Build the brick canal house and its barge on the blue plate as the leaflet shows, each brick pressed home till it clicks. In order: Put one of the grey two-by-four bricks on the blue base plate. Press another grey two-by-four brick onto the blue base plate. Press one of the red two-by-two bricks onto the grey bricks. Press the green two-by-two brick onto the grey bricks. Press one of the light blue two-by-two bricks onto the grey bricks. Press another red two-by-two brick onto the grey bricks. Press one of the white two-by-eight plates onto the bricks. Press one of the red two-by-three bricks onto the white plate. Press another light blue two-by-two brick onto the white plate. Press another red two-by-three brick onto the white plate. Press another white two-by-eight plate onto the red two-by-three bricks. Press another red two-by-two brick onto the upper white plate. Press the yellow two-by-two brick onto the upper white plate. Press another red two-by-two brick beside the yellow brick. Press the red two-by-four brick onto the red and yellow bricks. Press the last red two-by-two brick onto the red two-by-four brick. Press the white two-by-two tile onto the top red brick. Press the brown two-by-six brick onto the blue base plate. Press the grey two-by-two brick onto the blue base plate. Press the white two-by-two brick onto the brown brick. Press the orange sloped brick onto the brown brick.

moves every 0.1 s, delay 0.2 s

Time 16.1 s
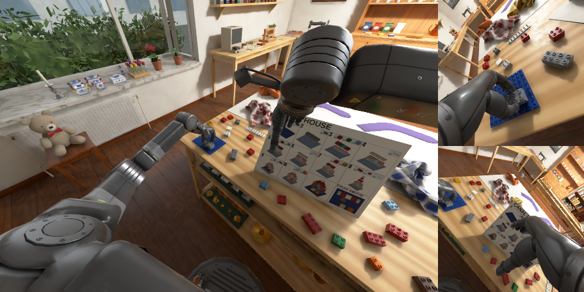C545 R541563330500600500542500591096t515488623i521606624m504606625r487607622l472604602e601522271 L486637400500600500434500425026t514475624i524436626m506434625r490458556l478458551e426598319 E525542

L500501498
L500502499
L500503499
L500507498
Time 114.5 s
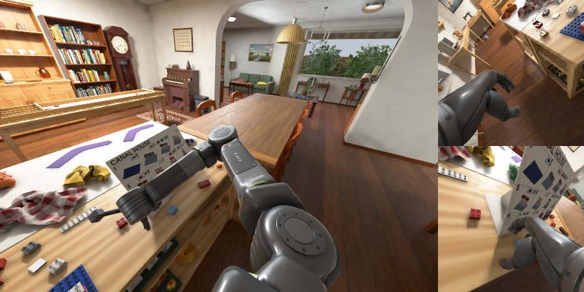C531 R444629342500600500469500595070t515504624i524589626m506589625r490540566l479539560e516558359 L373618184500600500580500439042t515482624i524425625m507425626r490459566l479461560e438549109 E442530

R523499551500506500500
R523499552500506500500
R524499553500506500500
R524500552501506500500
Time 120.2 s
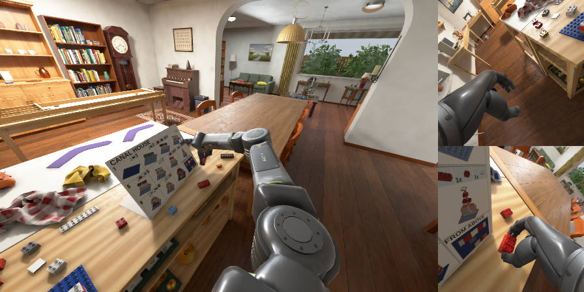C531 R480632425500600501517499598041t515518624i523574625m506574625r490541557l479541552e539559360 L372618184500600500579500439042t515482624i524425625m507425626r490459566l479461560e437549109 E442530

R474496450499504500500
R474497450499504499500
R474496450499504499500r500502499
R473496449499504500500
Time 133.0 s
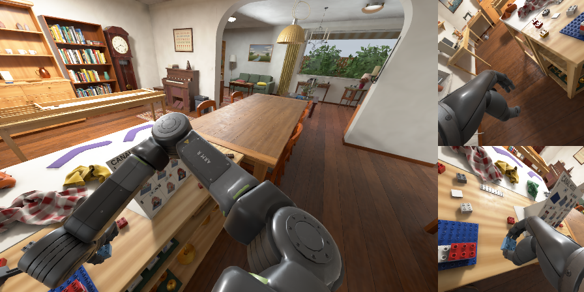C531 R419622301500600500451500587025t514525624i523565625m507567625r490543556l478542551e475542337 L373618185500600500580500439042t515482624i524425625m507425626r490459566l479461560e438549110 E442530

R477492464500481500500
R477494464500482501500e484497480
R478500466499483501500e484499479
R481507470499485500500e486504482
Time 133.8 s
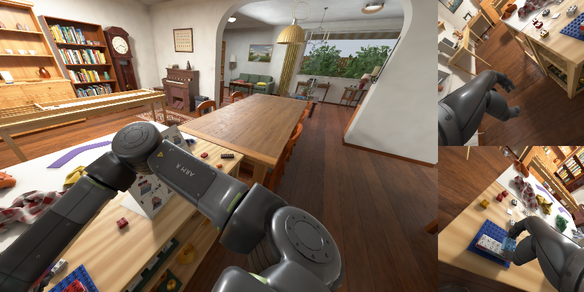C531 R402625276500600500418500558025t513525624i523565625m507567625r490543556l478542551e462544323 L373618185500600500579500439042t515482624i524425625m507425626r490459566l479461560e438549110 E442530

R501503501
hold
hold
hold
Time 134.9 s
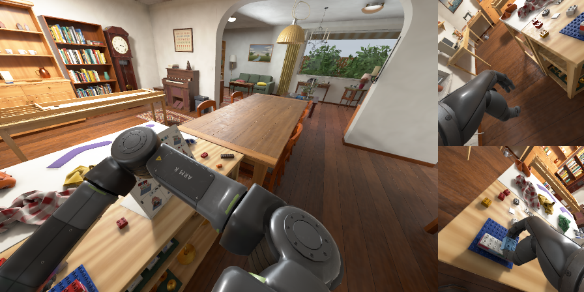C531 R402626276500600500419500558025t514525624i524565626m507567625r490543556l478542551e462545323 L373618185500600500580500439042t515482624i524425625m507425626r490459566l479461560e438549110 E442530

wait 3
R501503500500503500500
R501506500500505500500t506536486
R501509500500505500500
R501510501500503500500
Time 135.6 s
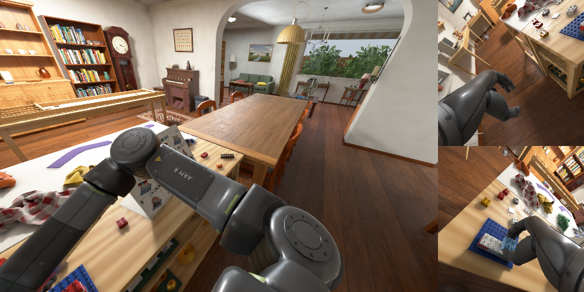C531 R402627276500600500421500561025t515525624i524565626m507567625r490543556l478542551e461546322 L373618185500600500580500439042t515482624i524425625m507425626r490459566l479461560e438549110 E442530

R501509502
R501506502
R501505501
R501505500
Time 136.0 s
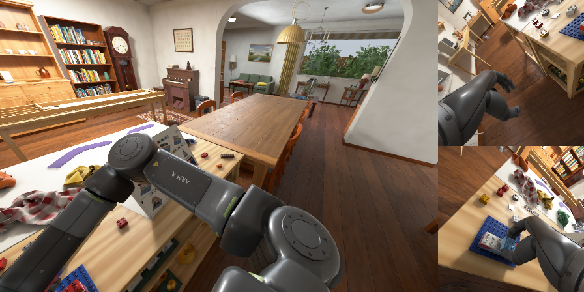C531 R403631276500600500422500563025t515525624i524565626m507566625r490543556l478542551e461549321 L373618185500600500580500439042t515482624i524425625m507425626r490459566l479461560e438549110 E442530

R501507500
R501509501
R501511501
R501511501
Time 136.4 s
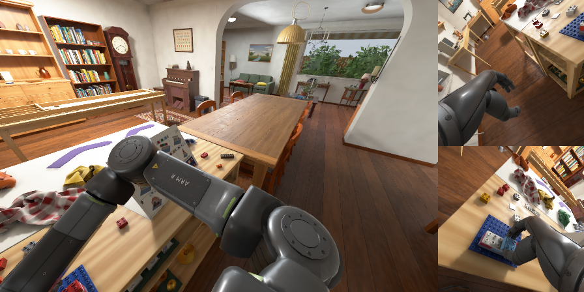C531 R402633276500600500422500563025t515525624i524565626m507566625r490543556l478542551e460550321 L373618185500600500580500439042t515482624i524425625m507425626r490459566l479461560e438549110 E442530

R501511501t504536485
hold
R501511501
hold
hold
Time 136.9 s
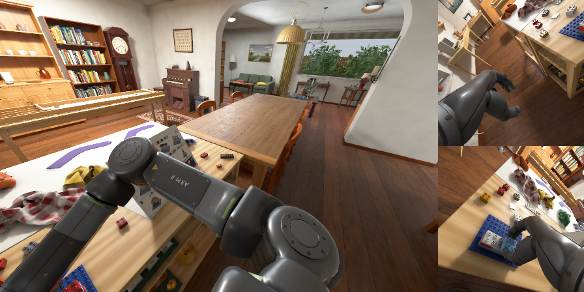C531 R402634276499600500422499563025t515525624i524564625m507566625r490543556l478542551e459551321 L372618185500600500580500439042t515482624i524425625m507425626r490459566l479461560e437549110 E442530

R501506500t502519495i499490497m499492497
R501502500t500500501i500499500m500499500
R501501500t500499500i500501500m500501500
R501498500t500499500i500502500m500501500
R501488500t500499499i500502500m500502500
R502477503t500498500i500502500m500502500
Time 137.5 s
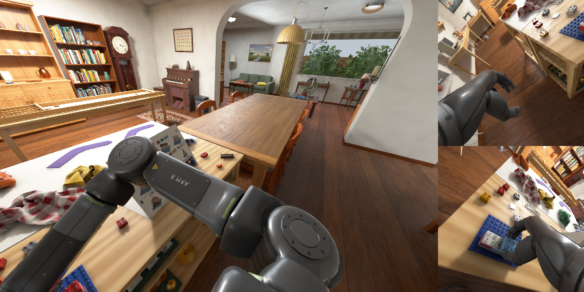C531 R402633276500600500422500563029t514522624i524566626m507567625r490543556l478542551e460550321 L373618185500600500579500439042t515482624i524425625m507425626r490459566l479461560e438549110 E442530

R509472515500498501500t501495500i500508500m500507500r500498504l500499503
R517474529500496500500t501496500m500505500r500499503
R523481541499494500500t501498500i499505500m499504500r500498507l501498506
R526488548499492500500t500501500
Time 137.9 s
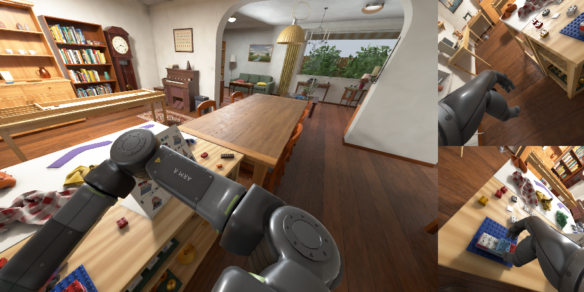C531 R405625280500600500421499562038t515519624i524572626m507572625r490542558l478541553e466543328 L373618185500600500580500439042t515482624i524425625m507425626r490459566l479461560e438549110 E442530

R528493550500492500500r500500504l500500503
R528494550500492500500r500500502l500500502
R528496550500492499500r500500502l500500502
R527496550500492500500
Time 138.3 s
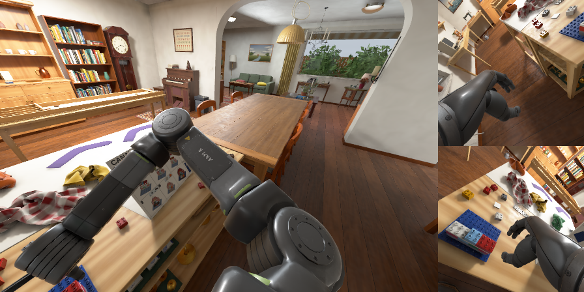C531 R417620302499600500414500551041t515519624i523574626m506575625r490541564l478540558e485539345 L373618185500600500579500439042t515482624i524425625m507425626r490459566l479461560e438549110 E442530

R526496548500492500500e556496524
R525496545500492500500
R519497534500494500500r500499501e541504512
R514498524500497500500e531510509
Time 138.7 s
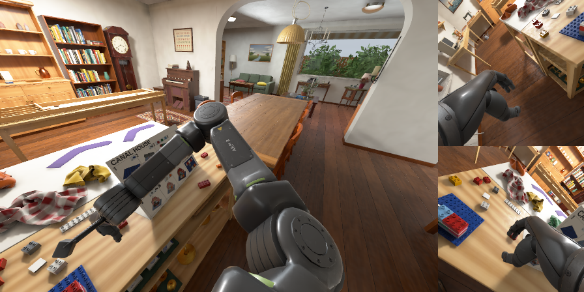C531 R428618322499600499409500541040t515519624i523574626m506575625r490541565l478539559e509537356 L373618184500600500580500439042t515482624i524425625m507425626r490459566l479461560e438549109 E442530

R507499513500498499500e517507505
Re506502502
hold
hold
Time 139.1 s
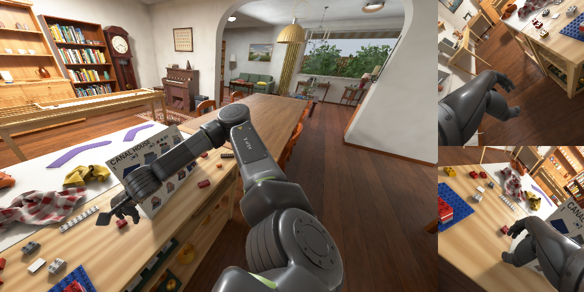C531 R431617328500600499407500537040t515519624i523574626m506575625r490540566l478539559e518540358 L373617184500600500580500439042t515482624i524425625m507425626r490459566l479461560e438549109 E442530

hold
hold
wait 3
B500498500
R500500501 B500490500
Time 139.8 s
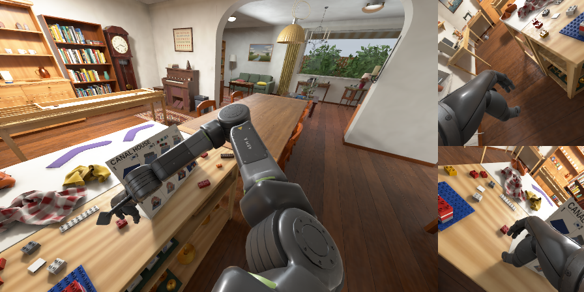C531 R431617328500600500407500537040t515519624i523574626m506575625r490540566l478539559e517540358 L373618184500600500579500439042t515482624i524425625m507425626r490459566l479461560e438549109 E442530

B500480500
B500469499
B500460499
B500451499
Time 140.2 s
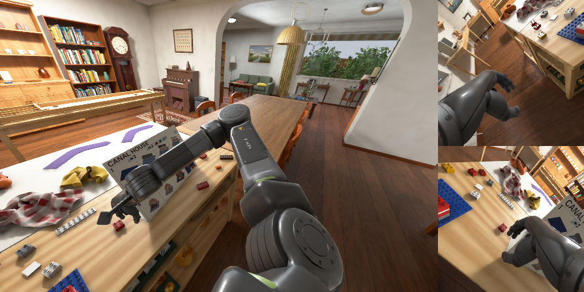C531 R432617329500600500407500537040t515519624i523574626m506575625r490540566l478539559e517540358 L373618185500600500579500439042t515482624i524425625m507425626r490459566l479461560e437549109 E442530

B500445499
B500441499
B500437499
B500435499
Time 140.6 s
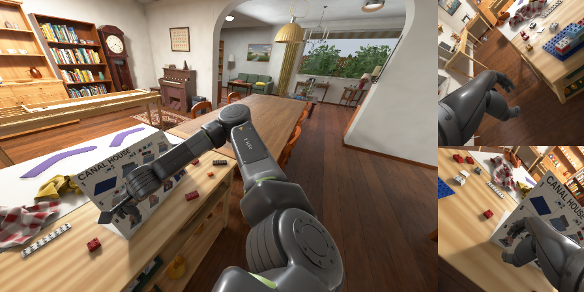C531 R431617329500600500407500537040t515519624i523574626m506575625r490540566l478539559e518540358 L373617185500600500579500439042t515482624i524425625m507425626r490459566l479461560e438549110 E442530

B500435499
B500436499
B500441499
B500446499
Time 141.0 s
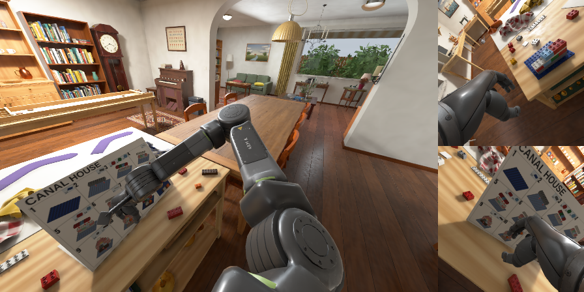C531 R431617328500600499407500537040t515519624i523574626m506575625r490540566l478539559e515540355 L373617184500600500579500439042t515482624i524425625m507425626r490459566l479461560e436549106 E442530

B500452500
B500460500
R499499498 B500469499
B500480499
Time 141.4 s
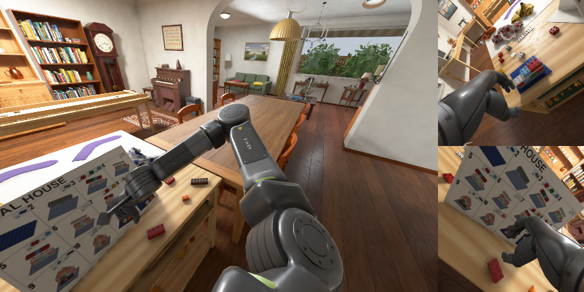C531 R431617328500600499407500537040t515519624i523574626m506575625r490540566l478539559e516540356 L372617184500600500580500439042t515482624i524425625m507425626r490459566l479461560e436549107 E442530

B500491500
hold
hold
hold
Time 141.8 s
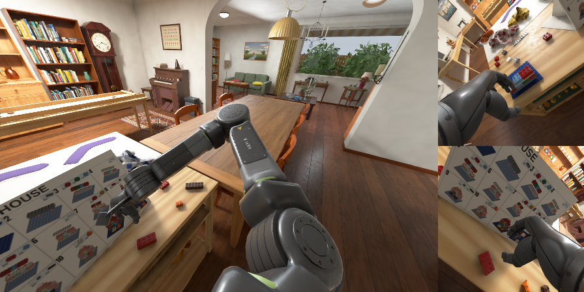C531 R431617328500600499407500537040t515519624i523574626m506575625r490540566l478539559e516540357 L372617184500600500580500439042t515482624i524425625m507425626r490459566l479461560e437549108 E442530

hold
hold
R502502512500501500500t500496500i500504500m500504500
R502503522500502500500t500493500i500507500m500507500
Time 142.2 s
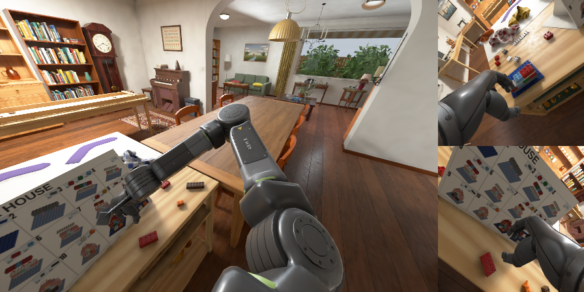C531 R431617328500600500407500537040t515519624i523574626m506575625r490540566l478539559e517540358 L373618184500600500580500439042t515482624i524425625m507425626r490459566l479461560e438549109 E442530

R502505535500503500500e517509504
R503507546500504500500e520515505
R504509552500504500500
R504509554500504501500
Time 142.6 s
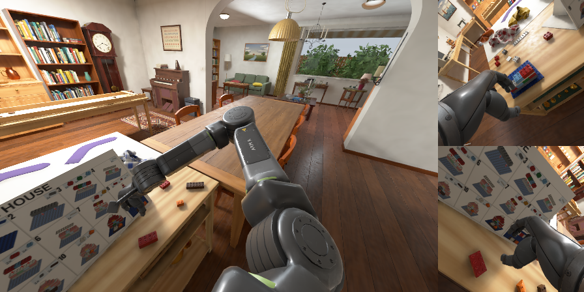C531 R432620342501600500409501541053t515513624i523581626m506581625r490540566l478539559e524544360 L373618184500600500579500439042t515482624i524425625m507425626r490459566l479461560e438549110 E442530

R504509553500504500500
R503508553500505500500
R503508552500505500500e505511501
R503509552501504500500
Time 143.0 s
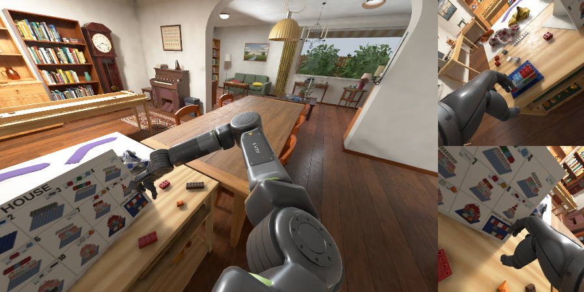C531 R433624364500600499412501547054t515512624i523581626m506582625r490540566l478539559e528547360 L373618184500600500580500439042t515482624i524425625m507425626r490459566l479461560e438549109 E442530

R503511552501504501500
R503512550501504501500
R503516543500504500500
R502519535500503500500
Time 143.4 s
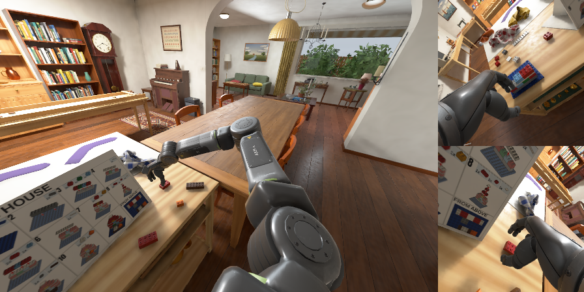C531 R435629386500600500415500552054t515512624i523581626m506582625r490540566l478539559e527551360 L373618184500600500580500439042t515482624i524425625m507425626r490459566l479461560e438549109 E442530

R501518521501502500500
R500514508
R501508501
R501504499
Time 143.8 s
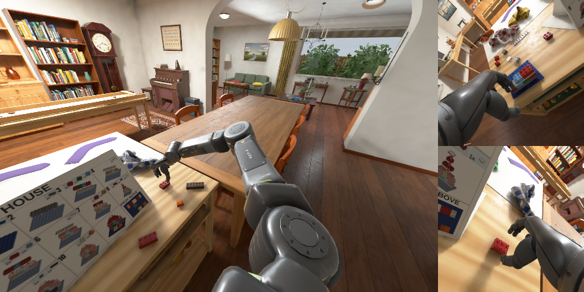C531 R435636396500600500416500555054t515512624i523581626m506582625r490540566l478539559e523556360 L373618184500600500579500439042t515482624i524425625m507425626r490459566l479461560e438549109 E442530

hold
hold
hold
hold
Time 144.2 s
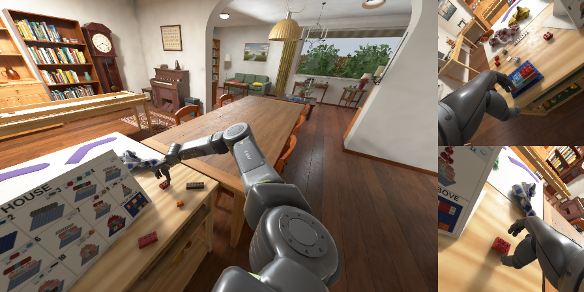C531 R435637396500600500416500555054t515512624i523581626m506582625r490540566l478539559e523556360 L373618184500600500579500439042t515482624i524425625m507425626r490459566l479461560e438549109 E442530

hold
R500499499
hold
R500499500
R500499500
hold
R500500500t500504500i500497500m500497500
R500507500t500506500i500495500m500495500
R500514500
